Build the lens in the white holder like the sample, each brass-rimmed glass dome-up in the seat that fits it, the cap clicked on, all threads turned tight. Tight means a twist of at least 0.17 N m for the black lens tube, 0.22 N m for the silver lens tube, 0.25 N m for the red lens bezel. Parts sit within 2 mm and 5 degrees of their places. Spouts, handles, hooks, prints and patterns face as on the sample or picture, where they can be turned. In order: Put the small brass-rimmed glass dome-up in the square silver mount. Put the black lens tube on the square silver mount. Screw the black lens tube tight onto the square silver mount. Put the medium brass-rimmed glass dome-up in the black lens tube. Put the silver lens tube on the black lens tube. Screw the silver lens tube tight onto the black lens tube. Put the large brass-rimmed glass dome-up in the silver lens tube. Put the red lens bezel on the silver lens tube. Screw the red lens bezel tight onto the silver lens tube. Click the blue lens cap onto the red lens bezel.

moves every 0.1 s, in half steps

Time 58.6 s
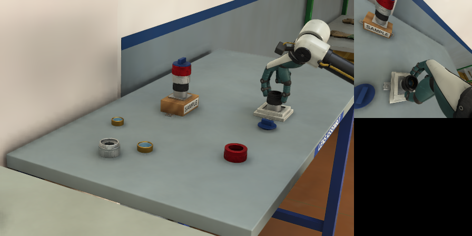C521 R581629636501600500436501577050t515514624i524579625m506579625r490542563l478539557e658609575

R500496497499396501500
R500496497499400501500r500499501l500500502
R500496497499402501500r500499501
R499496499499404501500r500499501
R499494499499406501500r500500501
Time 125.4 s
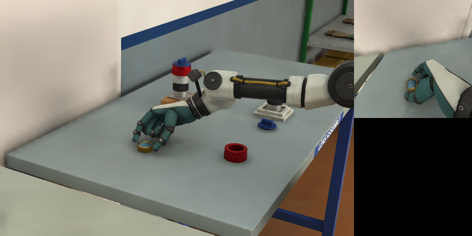C521 R491640564450567446427500568035t515512624i515581625m506543574r490540566l479539560e602587537

R501504499
hold
hold
hold
Rt501507500i500494500
Rt501513500i500488500
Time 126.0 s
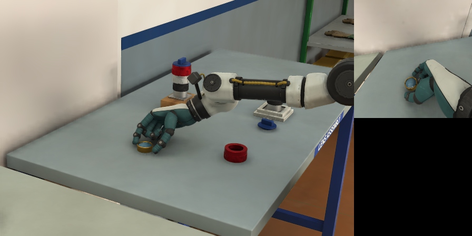C521 R491641564450567446427500568033t515514624i515580626m506543574r490540566l479539560e602587537

Rt500512500i500488500
Rt500504499i500496499m500500499l500500499
Rt500508498i501492498m500500497r500500498l500500498
Rt501513497i502487497r500500497l501500497
Rm500500497r500500497
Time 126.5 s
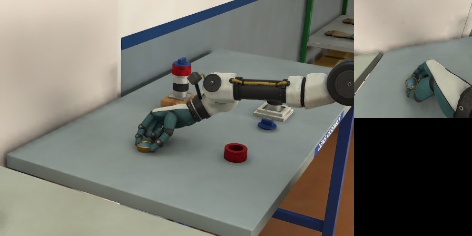C521 R491641564450567446427500568019t515523624i516571625m506544571r490540564l479539557e602587537

R501488499t501514497i501487497m500500497r500500497l501501497
R503476497i501487497m500500497r500500497
R507456502501502501500m500500497r500500497l500500498
R515444508501504501500m500500497r500500497l500500498
R543448526500514500500
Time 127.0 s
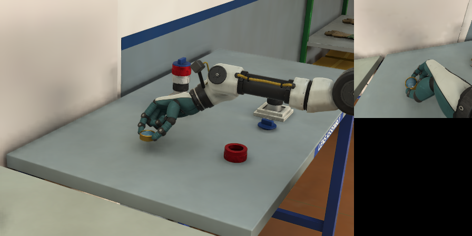C521 R493632566448567447428500570019t515523624i515571625m506544567r490540559l479540554e605591535

R568460546500524500500m500500497r500501498l500501498
R589474560500532500500
R594480566500538500500
R598488567500542500500m500501498r499501498l500501499
R597490569500542500500
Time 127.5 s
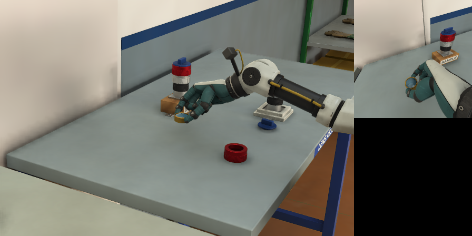C521 R516627583434567466454500589020t515523624i515571625m506544563r490541557l478541552e621606530

R594490566500538500500
R585488561500530500500t502514497r500502499
R564492544500520500500
R538494527500510500500
R515496511500504500500
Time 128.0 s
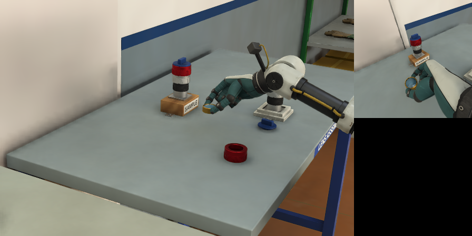C521 R532625596429567480473500596020t516523624i515571625m506545563r490543556l478542551e633613531

R504496502
hold
hold
hold
R511492506500502500500
R526488517500506500500
